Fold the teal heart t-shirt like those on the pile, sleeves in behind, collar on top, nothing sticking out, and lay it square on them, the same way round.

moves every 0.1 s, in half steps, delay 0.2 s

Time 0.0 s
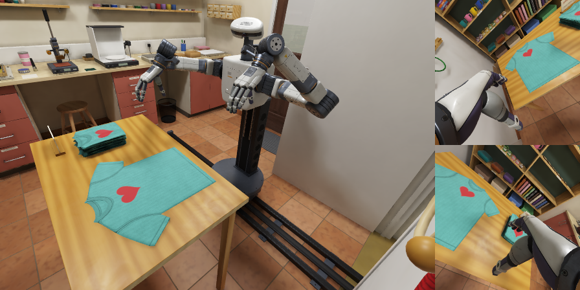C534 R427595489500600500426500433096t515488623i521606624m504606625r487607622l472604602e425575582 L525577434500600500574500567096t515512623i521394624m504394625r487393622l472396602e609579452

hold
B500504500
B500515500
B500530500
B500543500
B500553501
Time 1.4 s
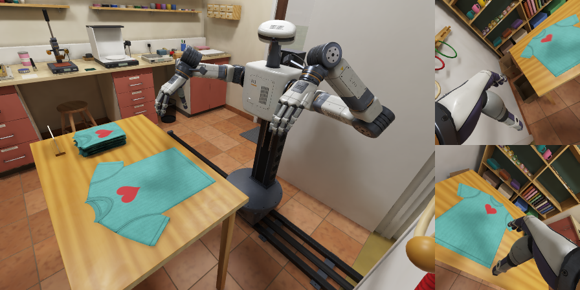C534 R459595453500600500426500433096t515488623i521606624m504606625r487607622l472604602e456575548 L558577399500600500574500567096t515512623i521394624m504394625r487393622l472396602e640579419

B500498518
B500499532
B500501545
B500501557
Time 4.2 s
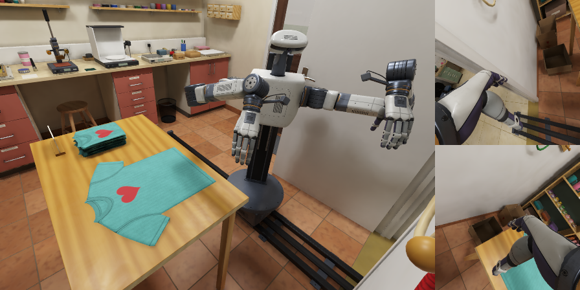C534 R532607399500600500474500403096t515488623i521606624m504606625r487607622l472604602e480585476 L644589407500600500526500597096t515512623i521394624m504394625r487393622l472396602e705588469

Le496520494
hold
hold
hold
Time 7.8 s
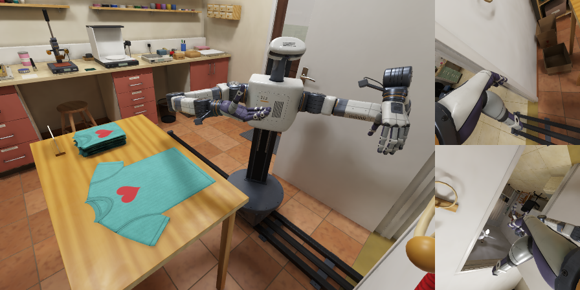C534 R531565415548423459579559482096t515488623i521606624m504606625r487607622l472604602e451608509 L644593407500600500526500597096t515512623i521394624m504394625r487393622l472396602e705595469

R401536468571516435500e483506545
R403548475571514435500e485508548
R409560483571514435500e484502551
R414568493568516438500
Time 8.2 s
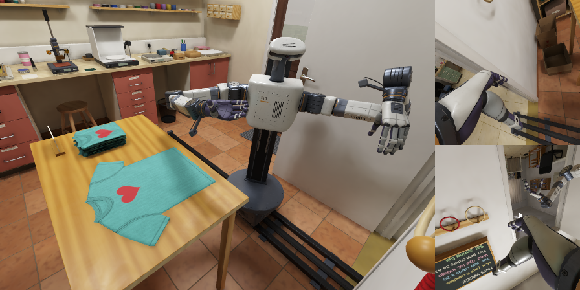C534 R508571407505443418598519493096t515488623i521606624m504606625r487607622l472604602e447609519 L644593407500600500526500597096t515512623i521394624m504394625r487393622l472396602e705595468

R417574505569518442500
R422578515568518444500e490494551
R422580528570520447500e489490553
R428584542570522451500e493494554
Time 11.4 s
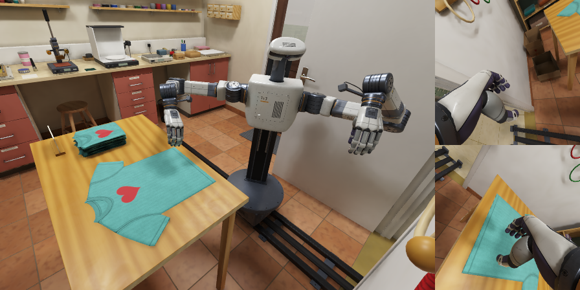C534 R456633456482598489553500415055t515512624i521583625m504582625r488582622l473585609e443604559 L622599406497600497542504591056t515488625i521417625m504418625r488418622l473414609e698596460

R500508500t500501500i500498500 L413522497497522503500t501485498i500508499m500505499
R500508500t500510498i500494499m500496499 L409524496497522503500t500496500i500503500m500502500r500501500
R500508500t500498500i500501500m500499500 L407526495495522503500t500503500i500499500m499500500
R500508500m500501500 L406526499494524504500m500498501
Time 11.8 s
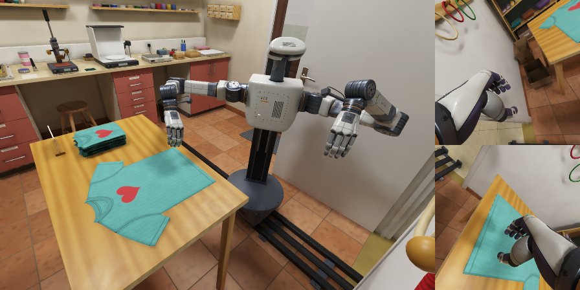C534 R456635456483598489553499415047t515516624i521578625m504580625r488580622l473582609e443603560 L603603406495600496556506583041t516479624i521424625m504422625r488419622l473418609e690596452

R500508500 L408524500496524505500m500499500
R500510500m500501500 L408524500496524505500i500499500e447508468
R500510500 L408526500495526503500
R499510502 L409526502495526503500
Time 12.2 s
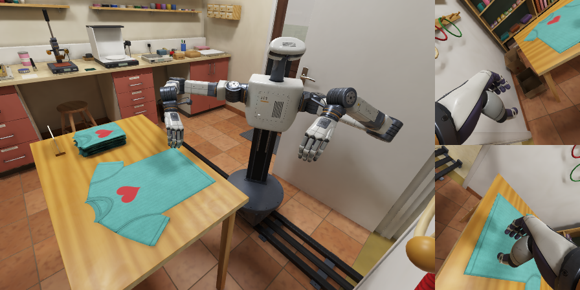C534 R456636456483598489553499415049t515515624i521579625m504579625r488580622l473582609e443603560 L583609406491599494569510572049t515485624i521421625m504421625r488420622l473418609e678599444

R499508502 L410528505494526504500
R500510500 L414526506494526504500
R502510501 L416526507494528504500
R500510500 L419524510493530502500
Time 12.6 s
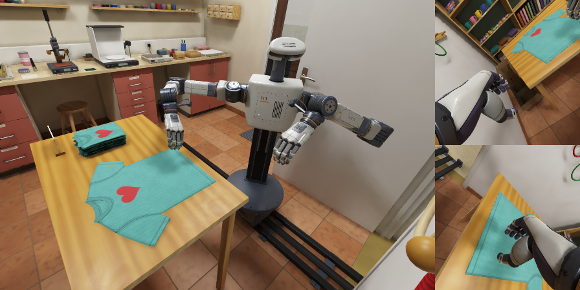C534 R456638456483598489553500415049t515515625i521579625m504580625r488580622l473582609e443604561 L563614407488599492581514556049t515485624i521421625m504421625r488420622l473418609e666602438

R500510500 L422526513491532501500e446508485
R500510500498500499500e501498504 L424522514488532498500e447506489
R500508500 L429520513486534498500e440508489
R499508502 L432518514486534498500
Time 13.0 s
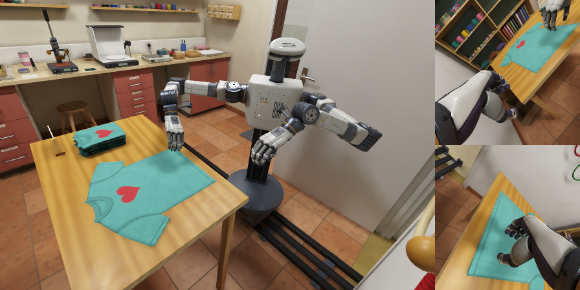C534 R456641456483598488553499415049t515515625i521579625m504580625r488580622l473582609e443604561 L546620409485598490592517536049t515485624i521421625m504421625r488420622l473418609e653605434

R501512503 L434520515487534496500
R500510500 L436518515487534496500
R500510500 L438518516486534498500
R499510502 L441518515486534498500
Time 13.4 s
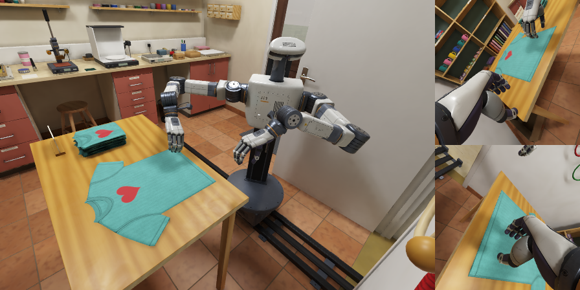C534 R456643457483598488553499415049t515515625i521579625m504580625r488580622l473582609e443603562 L531624412485598484598517510049t515485624i521421625m504421625r488420622l473418609e641607433

R499508502 L445518516489534496500
R500508500 L447518515489532496500
R500508500 L447518515486530498500
R500508500 L447520515486530498500
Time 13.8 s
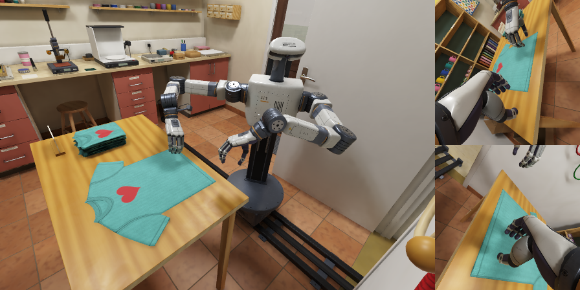C534 R456645457483598488553499415049t515515625i521579625m504580625r488580622l473582609e444603563 L520627415483596480598515486049t515485624i521421625m504421625r488420622l473418609e628608433

R500508500 L449522515489530496500
R500510500 L451524514489530496500
R500510500 L452524512489528496500e451496514
R500508500 L454524513490526499500e452486512
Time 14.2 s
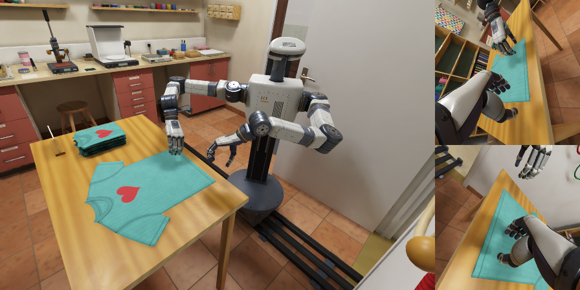C534 R456646457483598488553499415049t515515625i521579625m504580625r488580622l473582609e444604563 L509631418480595475593510463049t515485624i521421625m504421625r488420622l473418609e616610435

R500506500 L456524511490524499500e456486513
R502506501 L456530511492526498500e454490519
R499506502 L458534507496524499500e449496522
R499506502498500499500 L462540507500522500500e455494521
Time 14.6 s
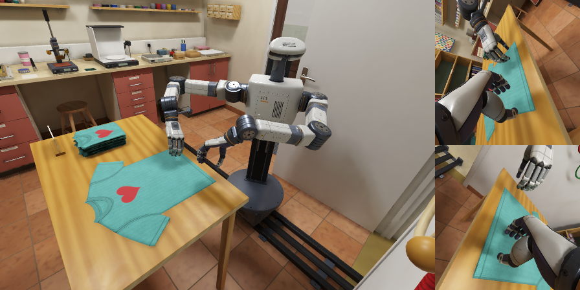C534 R456648457483598488553499415049t515515625i521579625m504580625r488580622l473582609e444604563 L498638421476593472582504443049t515485624i521421625m504421625r488420622l473418609e606608438

R500506500 L466546508500522500500e452500525
R500504500 L467542504500520500500e450502526
R500502500e500500500 L471538505500516500500e453506529
R500504500 L484524503
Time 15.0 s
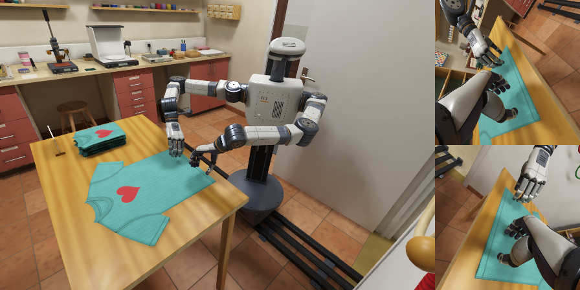C534 R456649457483598487553498415049t515515625i521579625m504580625r488580622l473582609e444604563 L490646423472593476571504430049t515485624i521421625m504421625r488420622l473418609e595607443

L493506502499504502500
hold
L500500500
hold
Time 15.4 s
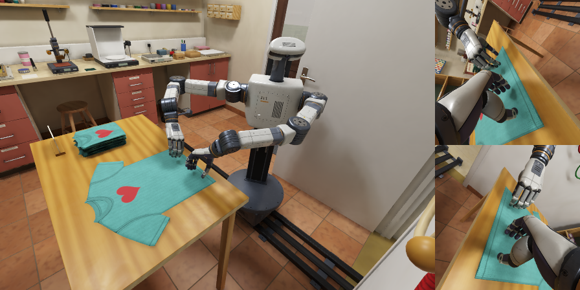C534 R456650457483598487553498415049t515515625i521579625m504580625r488580622l473582609e444604563 L487650423470593477567504426049t515485624i521421625m504421625r488420622l473418609e589609447

R499504502 L500502500
R500506500 L503504499
R500508500 L503506499
R500510500 L500508500
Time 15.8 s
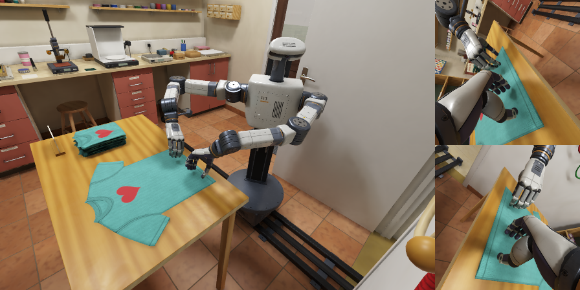C534 R456650457483598487553498415049t515515625i521579625m504580625r488580622l473582609e444604563 L487651424470593477567504426049t515485624i521421625m504421625r488420622l473418609e589609447

R499510502 L500508500
R499508502 L500506500
hold
R500502500
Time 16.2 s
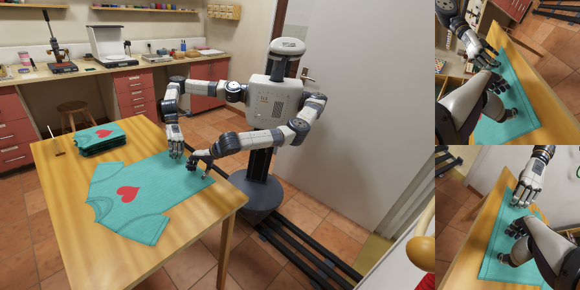C534 R456652457483598487553498415049t515515625i521579625m504580625r488580622l473582609e444604564 L487652423470593477567504426049t515485624i521421625m504421625r488420622l473418609e589610447

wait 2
R500502500 L500504500
R500504500 L500506500
R500504500
hold
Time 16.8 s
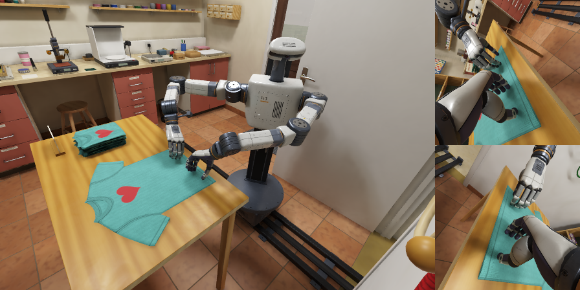C534 R456653457483598487553498415049t515515625i521579625m504580625r488580622l473582609e444604564 L487653423470593477567504426049t515485624i521421625m504421625r488420622l473418609e589610447

hold
R500504500 L500502500
L500504500
R500504500 L500504500
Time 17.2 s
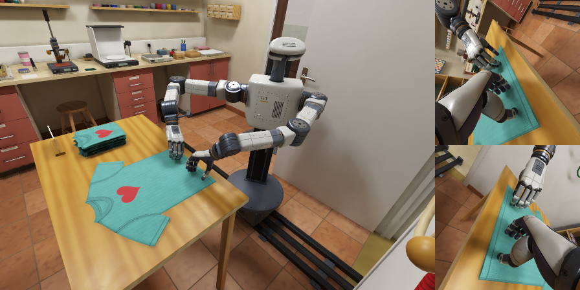C534 R456653457483598487553498415049t515515625i521579625m504580625r488580622l473582609e444604564 L487653423470593477567504426049t515485624i521421625m504421625r488420622l473418609e589610447

hold
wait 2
R500502500t500499500 L500502500
R500504500 L500504500
L500504500
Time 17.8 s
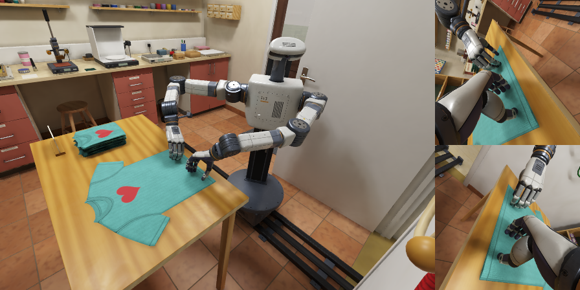C534 R456654457483598487553498415049t515515625i521579625m504580625r488580622l473582609e444604564 L487654423470593477567504426049t515485624i521421625m504421625r488420622l473418609e589611447

hold
hold
R502504501 L501504503
R505504504 L504504506t500501500
R508504509t501499500 L508504507
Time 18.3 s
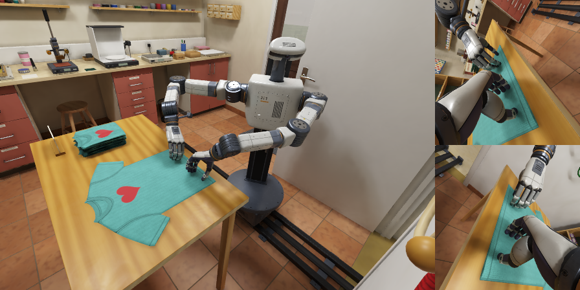C534 R456654457483598487553498415049t515515624i521579625m504580625r488580622l473582609e444604564 L487654423470593477567504426049t515485624i521421625m504421625r488420622l473418609e589611447

R510504509 L510504507
R510502509t502499500 L510504507i501499501
R512502510 L512504508
R513504512t503499500 L513504511
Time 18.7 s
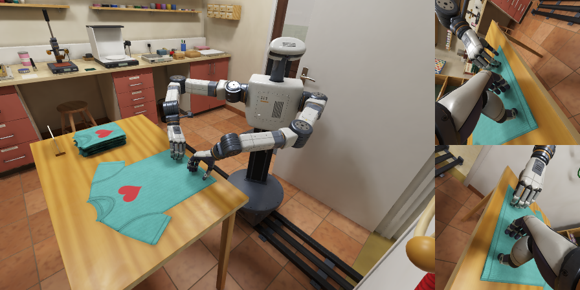C534 R458654458483598487553498415050t514514624i521579625m504580625r488580622l473582609e444603565 L488654425470592477567504426050t514486624i520421625m504421625r488420622l473418609e592612445

R513504512 L513504512t501500501
R513502512i501501500 L513504512
R513504512 L513504512
R513504512 L513506512i501500500
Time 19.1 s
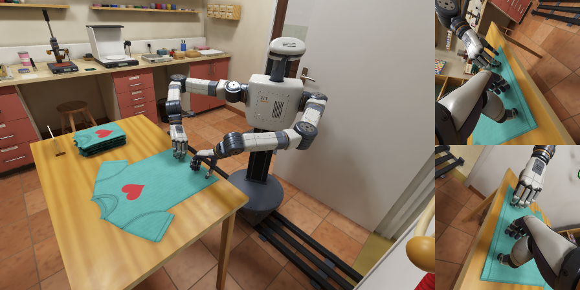C534 R460654460483598487553498415050t514514624i521579625m504580625r488580622l473582609e444602567 L491654427469592477567504426050t514486624i520420626m504421625r488420622l473418609e596612443

R513502512t502500500 L513506512
R513504512 L513506511i501500499e518494491
R513504512 L513506511t502500499
R511502512t502500501 L513504511
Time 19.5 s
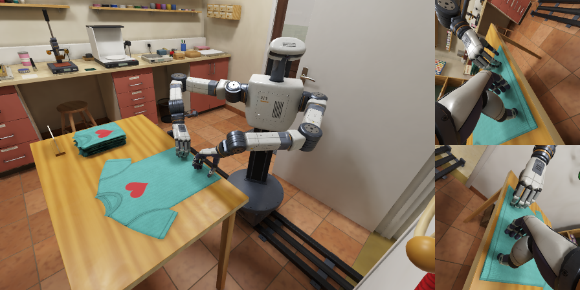C534 R463654463483598487553498415050t515514624i521579625m504580625r488580622l473582609e445601569 L493654430469592477567504426050t514486625i521421626m504421625r488420622l473418609e600612441

R512502510i499500500 L512504510
R512504510 L510504509t502501500
R510504509 L510504509
R508504509t503499500 L510504509
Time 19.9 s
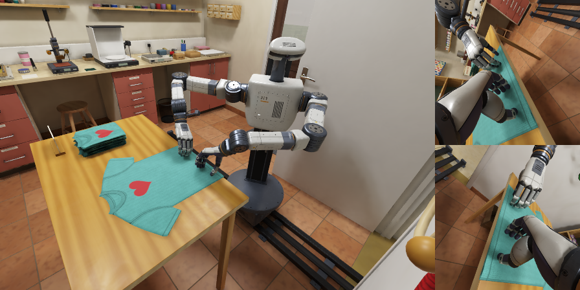C534 R466654466483598487553498415050t515514625i521580625m504580625r488580622l473582609e446600571 L496654432469592477567504426050t515485624i521421625m504421625r488420622l473418609e604611439

R506504506 L506504506i501500501
L503504503
L502504501
Rt504499500i501500500
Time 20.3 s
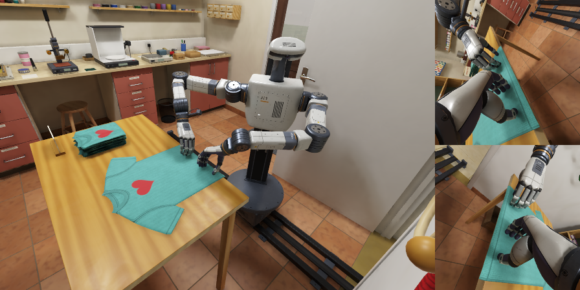C534 R467654467483598487553498415050t514515625i521579625m504580625r488580622l473582609e446600573 L498654434469592477567504426050t515486624i521421625m504421625r488420622l473418609e606611438

hold
R500500500
R498486499 Lt501500501
R497472497t502500500
R492468491499500502500t499500500 Li501499500
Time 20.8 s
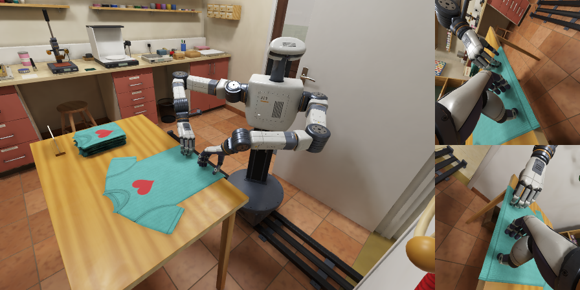C534 R468654468483598487553498415050t516514624i521579625m504580625r488580622l473582609e446600573 L498654434469592477567504426050t516486624i521421626m504421625r488420622l473418609e607611438

R488472484497500503500t497501500
R483476476496502507500 Lt501500500
R479476468496502507500
R474474456495502509500
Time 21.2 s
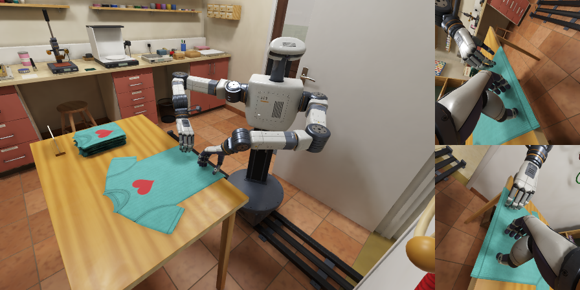C534 R466648466482597486553498415050t517514624i521579625m504580625r488580622l473582609e446600572 L498654434470592477567504426050t515486625i522421626m504421625r488420622l473418609e607611438

R469476446497502510500 Li500499500
R463478438495502509500
R459482430495502509500 Lt500500499i500500499
R459486426494502511500
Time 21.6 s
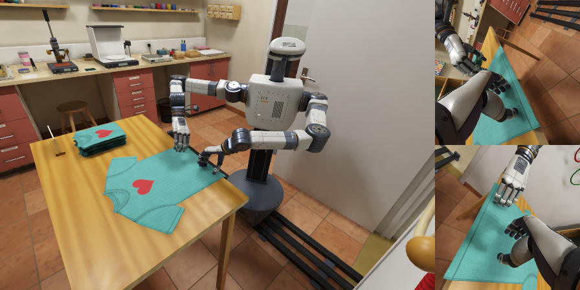C534 R460643457475596484552499415050t515515624i521579625m504580625r488580622l473582609e444603564 L498654434470592477567504426050t515486625i522420626m504421625r488420622l473418609e607611438

R460488422494502511500
R462492423494502511500 Li500500501
R467496426494502511500
R471500428493502510500
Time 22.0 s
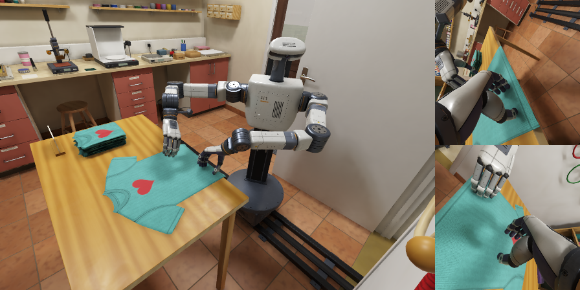C534 R452640444470593481551499414050t515515624i521579625m504580625r488580622l473582609e442608550 L498654434470593477567504426050t515486624i521420625m504421625r488420622l473418609e607611438

R472502424491502510500
R474506423491502508500
R477506421493502508500 Lt501500501
R479508420493502508500
